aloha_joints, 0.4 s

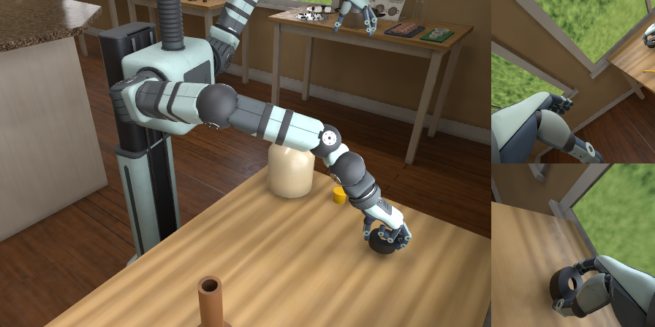R joints 107 17 42 51 31 -16 -45, 717 -214 38, 1 0 -100, 99 13 1, 52, tips 14 11 105, 20 77 107, 5 74 105, -8 34 48. L joints 164 30 45 85 68 -33 -41, 507 245 366, 0 0 -100, -100 0 0, 81, tips 13 10 103, 18 -89 104, 3 -89 105, -11 -90 102. Torso joints 680. Base. Camera 718 -918 641, -36 76 -54, 90 43 0
[2.865, 0.518, 0.781, 1.485, 1.188, -0.584, -0.713, 1.00, 0.013, 0.010, 0.103, 0.018, -0.089, 0.104, 0.003, -0.089, 0.105, -0.011, -0.090, 0.102, 1.869, 0.300, 0.730, 0.883, 0.539, -0.283, -0.793, 0.65, 0.014, 0.011, 0.105, 0.020, 0.077, 0.107, 0.005, 0.074, 0.105, -0.008, 0.034, 0.048, 0.680, 0.000, 0.000, 0.000]

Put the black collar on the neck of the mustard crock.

[2.864, 0.517, 0.780, 1.482, 1.188, -0.586, -0.715, 1.00, 0.013, 0.010, 0.103, 0.018, -0.089, 0.104, 0.003, -0.089, 0.105, -0.011, -0.090, 0.102, 2.054, 0.433, 0.752, 1.117, 0.450, -0.499, -1.143, 0.46, 0.014, 0.026, 0.102, 0.020, 0.076, 0.107, 0.005, 0.060, 0.103, -0.008, 0.036, 0.047, 0.680, 0.000, 0.000, 0.000]
